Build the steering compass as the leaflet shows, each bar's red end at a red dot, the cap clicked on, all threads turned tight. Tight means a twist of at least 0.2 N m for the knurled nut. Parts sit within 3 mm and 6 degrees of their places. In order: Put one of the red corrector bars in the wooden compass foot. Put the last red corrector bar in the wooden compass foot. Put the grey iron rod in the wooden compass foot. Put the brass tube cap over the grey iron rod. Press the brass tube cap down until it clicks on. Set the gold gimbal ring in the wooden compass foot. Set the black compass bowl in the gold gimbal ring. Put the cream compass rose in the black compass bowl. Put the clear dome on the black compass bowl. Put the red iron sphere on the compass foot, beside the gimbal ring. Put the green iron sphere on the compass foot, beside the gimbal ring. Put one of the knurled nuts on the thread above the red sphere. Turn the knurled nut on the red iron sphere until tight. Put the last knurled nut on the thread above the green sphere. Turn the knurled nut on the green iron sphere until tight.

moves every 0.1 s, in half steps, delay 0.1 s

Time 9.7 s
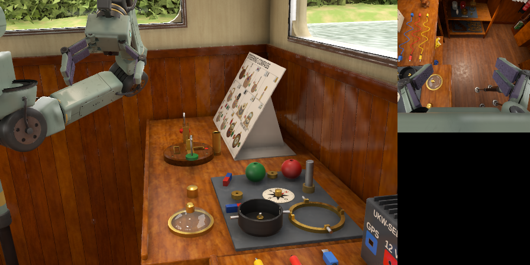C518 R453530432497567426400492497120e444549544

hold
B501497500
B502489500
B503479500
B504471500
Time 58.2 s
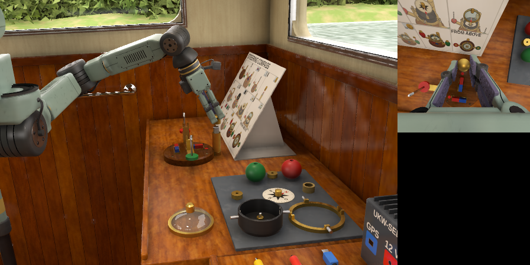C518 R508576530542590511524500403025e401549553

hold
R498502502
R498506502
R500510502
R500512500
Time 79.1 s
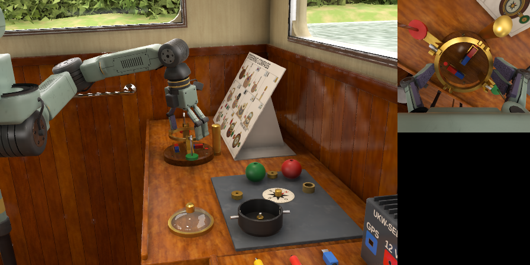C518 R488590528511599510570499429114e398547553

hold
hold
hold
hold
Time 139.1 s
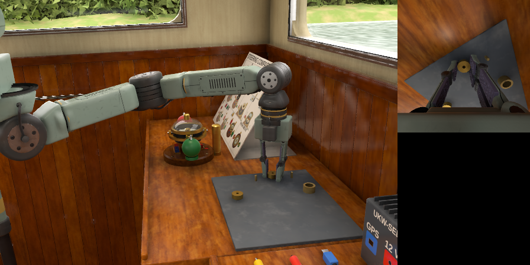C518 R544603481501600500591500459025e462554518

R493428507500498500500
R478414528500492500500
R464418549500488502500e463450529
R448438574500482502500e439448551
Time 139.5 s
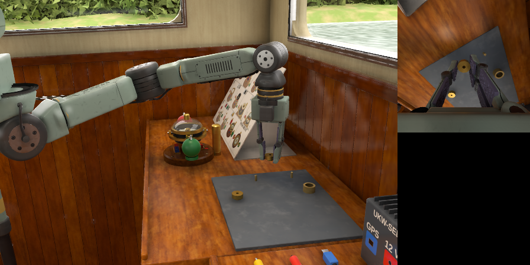C518 R541589484501600500593499462025e460548519

R434460587500478502500
R430476592500476502500
R432480593500478502500
R432478593500478502500
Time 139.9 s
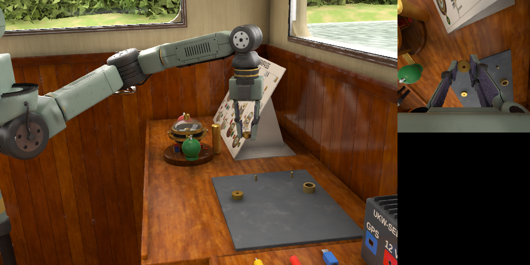C518 R527580501501600500597499477025e446540531

R430478594500476502500
R430478594500476502500
R432480593500478500500
R430480592500476500500e423498536
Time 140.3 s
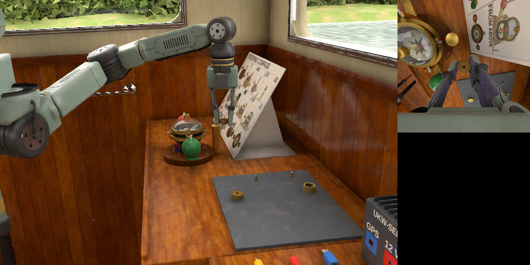C518 R513576521500600500600500493025e430537541

R430478592500476502500e425500530
R430478594500476502500
R430478594500478500500
R430478592500478500500
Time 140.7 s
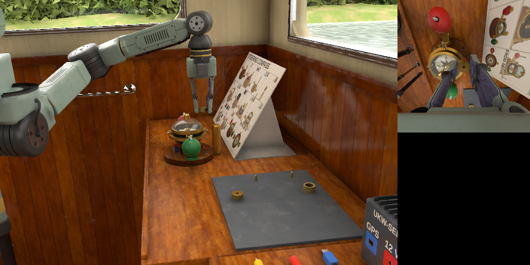C518 R498571539500600500599500510025e414537547

R434482589500478502500
R448506570500482502500
R466530547502488500500e459506507
R484534523502494500500e474498502
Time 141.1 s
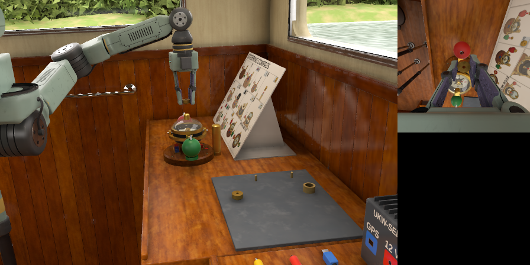C518 R486569554500600499597500523025e400536550

R493524507e486490499
R500510500e494492497
hold
hold
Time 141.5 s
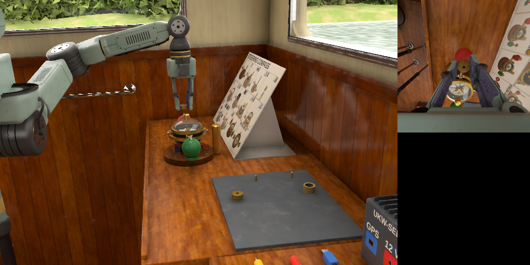C518 R484575557500600500597500525025e397536550

hold
R500500500
R498504500
R498508500
R498510500
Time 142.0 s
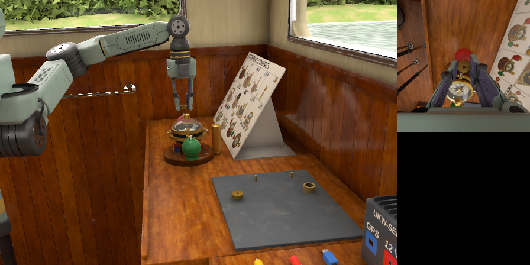C518 R484575557500600500597500525025e396536550

R500510500
R500510500
R500510500
R500508500
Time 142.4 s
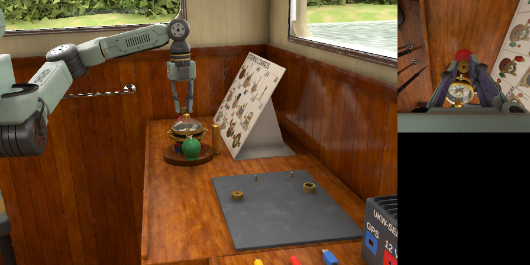C518 R484577557500600500597500525025e396537550

R500508500
R500510500
R500510500
hold
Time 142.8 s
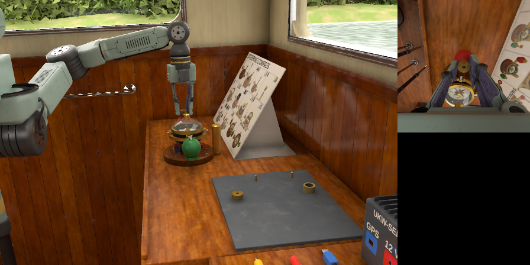C518 R484579557500600500597500525025e396538550

hold
R500502500500530500500
R500502500500564500500
R500502500500592500500
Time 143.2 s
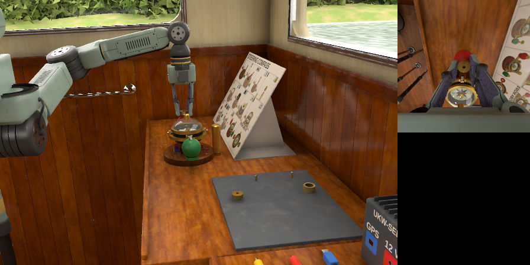C518 R484580557500600500598500518025e396538551

R500502500500610500500e500500500
R500502500500614500500
R500502500500616500500
R498502500500616500500e500498500
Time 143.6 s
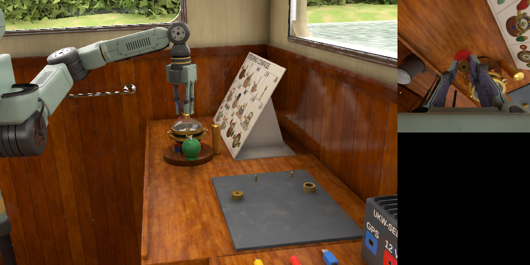C518 R484580557500600500586500448025e396539551

R498502500500618500500e496488498
R498502500502618500500
R498502500500618500500
R498502500500616500500e498494498
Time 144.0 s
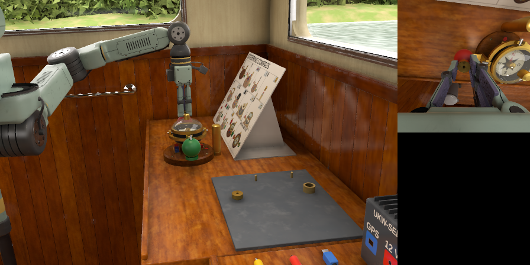C518 R484580557501600500510500401025e396539551

R498502500502618502500
R498502500502616500500
R498502500500618500500e498498500
R498502500500616500500
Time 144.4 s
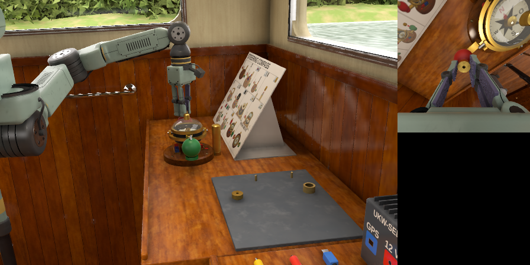C518 R484580557501600500433501426025e396540551

R498502500502616500500
R498502500502614502500e500500500
R498502500500612500500e496490498
R498502502500588500500
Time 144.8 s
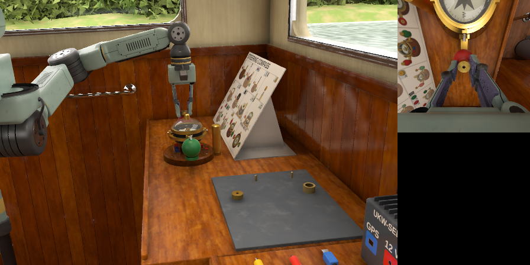C518 R484580557500600500400500498025e396540551

R498502502500556502500
R498502502502542500500
R498502502502538500500
R498502502500538500500
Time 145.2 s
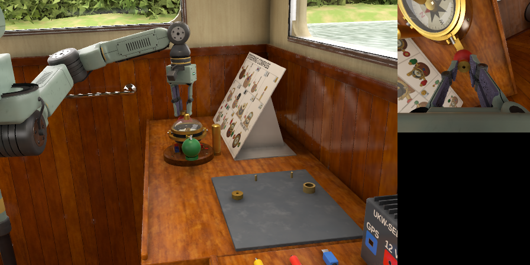C518 R484580557501600500408501539025e396540551

R498502502500544502500
R498502502500568502500e498486496
R498502502500594500500
R498502502502596500500e500500500
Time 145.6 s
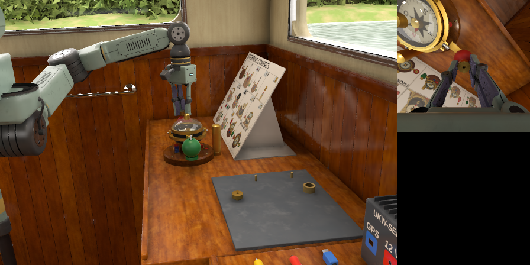C518 R484580557500600500426501567025e396540551

R500502502502582500500
R500502502500550500500
hold
hold
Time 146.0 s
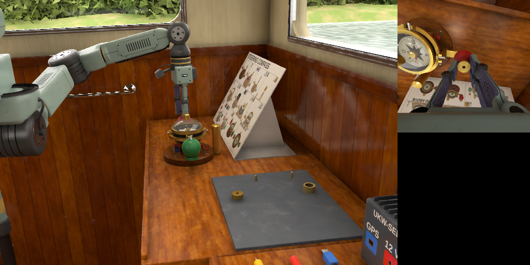C518 R484580557500600500474500596025e396541551

hold
R500502502502500500510
hold
hold
R500500500
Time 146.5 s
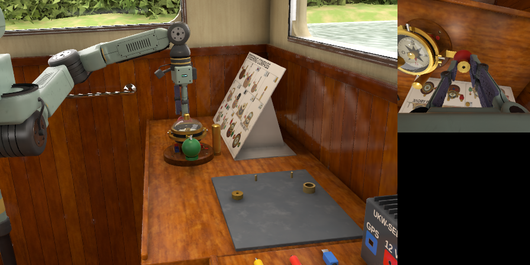C518 R484580557500600500474500597027e396541551

hold
hold
hold
R500496500
hold
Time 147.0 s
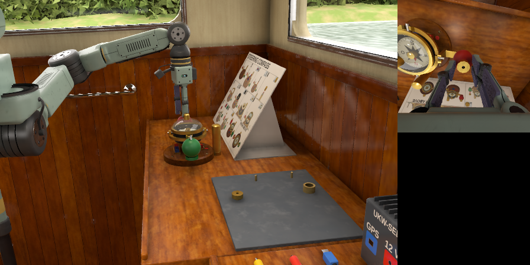C518 R484580557500600501474500597035e396541552

hold
hold
R500500500498470500500
R500500500498438500500
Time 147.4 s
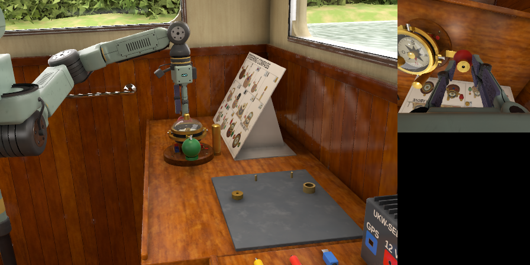C518 R484579557500600500473500596035e396541551

R500500500500412500500
R500500500500398500500
R500500500500392500500
R500500500500390500500
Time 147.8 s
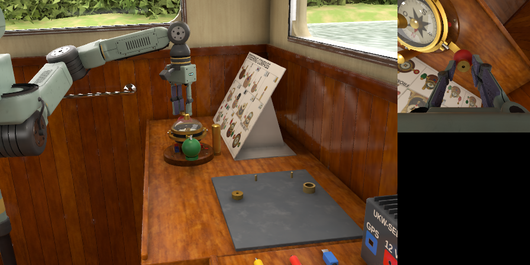C518 R484580557500600500420500560035e396538551

R500498500500392500500
R500500500500390500500e495470490
R500500500500390500500
R500500500500390500500
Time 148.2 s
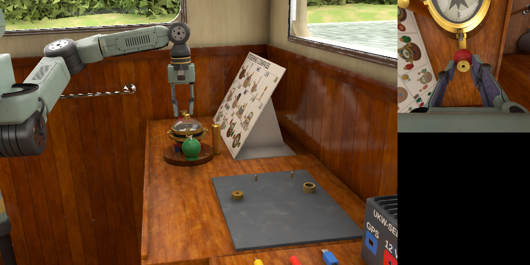C518 R484580557500600500401500487035e395533549

R500500500500390498500e498494498
R500500500500390498500
R500500500498390500500e498500500
R500498500498390500500e502506502
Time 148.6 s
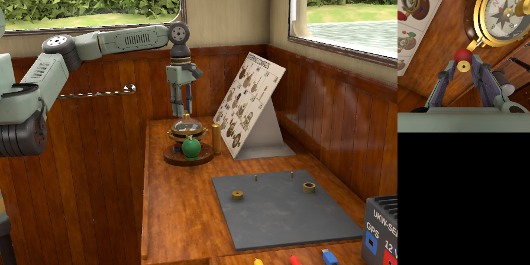C518 R484580557500600500439501421035e394530548

R500500500500388500500
R500500500500388500500e500500500
R500498498500390500500e500504502
R500502500500390500500
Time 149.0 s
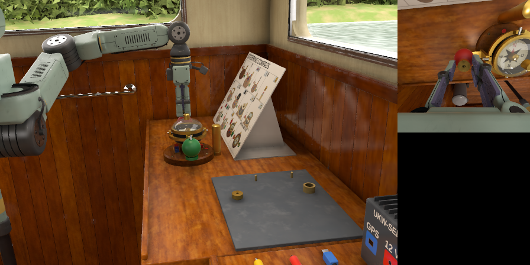C518 R484579557500600500513500401035e395529547

R500502500500390500500e500500500
R500500500500392500500e500500500
R500500500500392500500e500500500
R500498500500390500500e500504502
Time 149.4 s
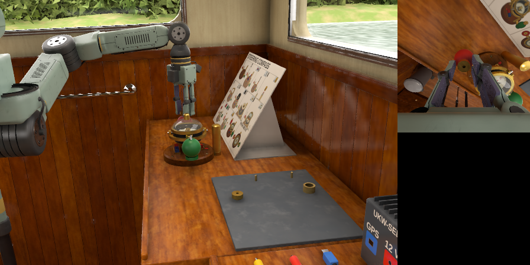C518 R484580557500600500579500439035e395530548

R500500500500390500500
R500502500500388500500e500510504
R500500500500392500500
R500500500498392500500e498496498
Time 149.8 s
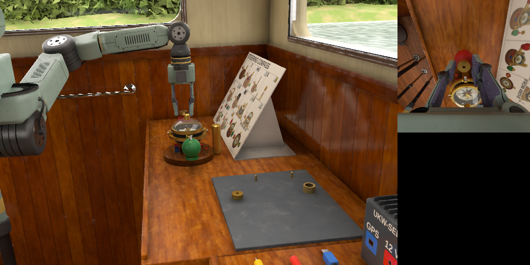C518 R484579557500600501600500503035e395530548

R500498500500402500500e500506502
R500500500500420500500
R500502500500454500500
R500500500500482500500
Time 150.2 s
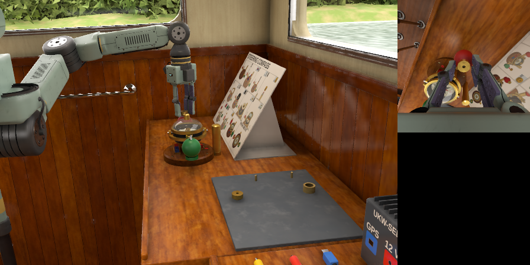C518 R484579557500600500576500565035e395531548

hold
hold
R500500500500502500481
hold
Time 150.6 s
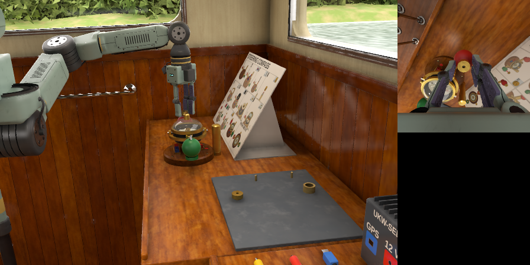C518 R484579557500600500570500571035e395530548

hold
hold
hold
hold
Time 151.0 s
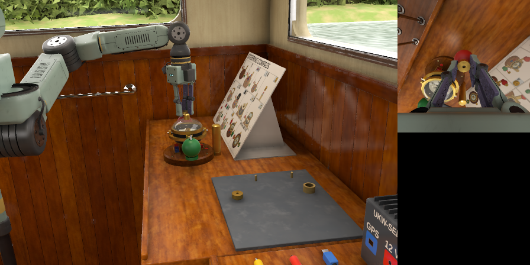C518 R484579557500600500571500571025e395530548

R500500500500504500500
R500500500500530500500
R500500500500564500500
R500500500500592500500
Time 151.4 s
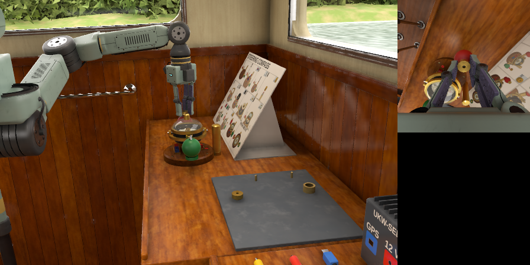C518 R484579557500600500580500561025e395531548

R500500500500608500500e505532512
R500500500500614500500
R500500500500618500500
R500500500500618500500
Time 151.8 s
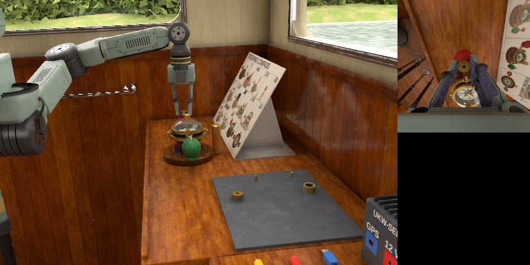C518 R484579557500600500599500489025e395536550

R500500500500618500500
R500500500500618500500e500502500
R500500500500620500500
R498500500500616500500
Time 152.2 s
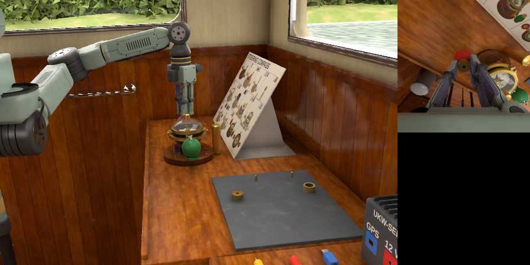C518 R484579557500600500558500418025e396539551

R498500500500616500500e498498500
R498500500500618500500e496490498
R498500500500618500500
R498500500500616500500e500508502
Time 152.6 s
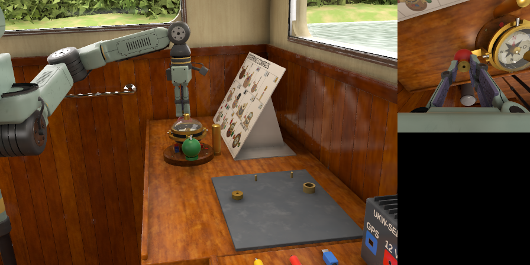C518 R484580557500600500479500402025e396539551

R498500500502616500500e496492498
R498500500502618500500
R498500500502620500500
R498500500500618500500e498494498
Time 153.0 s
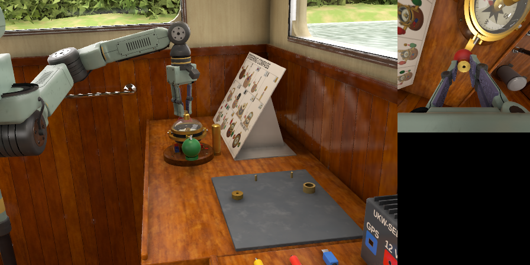C518 R484580557500600500413500450025e396540551

R498500500500616500500
R498500500500618500500e500500500
R498500502500610500500e500498500
R498500502500580500500e496484496
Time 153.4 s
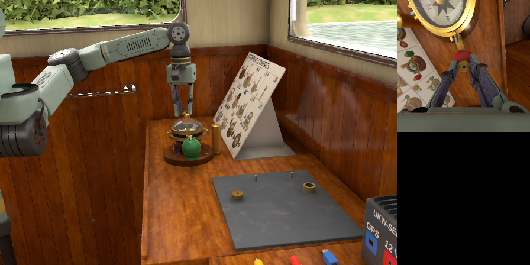C518 R484580557500600500405500531025e396540551

R498500502502548500500
R498500502502530500500
R498500502500526500500
R498500502500526500500
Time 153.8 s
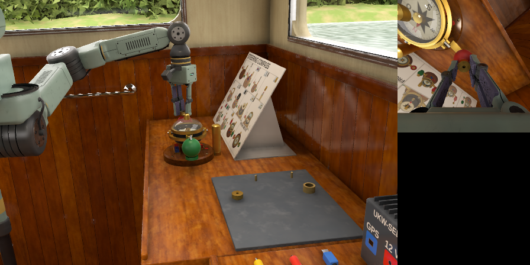C518 R484580557501600500420500560025e396538551

R498500502500524500500
R498500502500514500500
hold
hold
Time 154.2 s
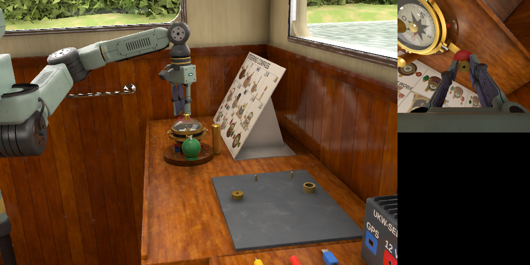C518 R484580557501600500431500572025e396540551

R500500500500500500500
hold
hold
hold
R500500500500500500510
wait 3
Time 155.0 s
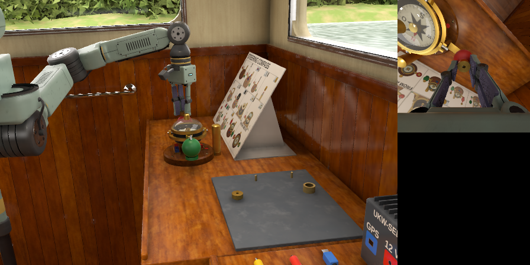C518 R484580557501600500431500573026e396540551

R500500500500496500500
R500500500500474500500
R498500502500444500500
R498500502500414500500
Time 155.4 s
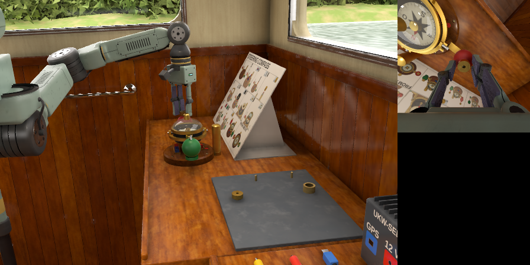C518 R484580557501600500426500568035e396539551

R500500500500396500500
R500500500500386500500
R500500500500386500500
R500500500498382500500
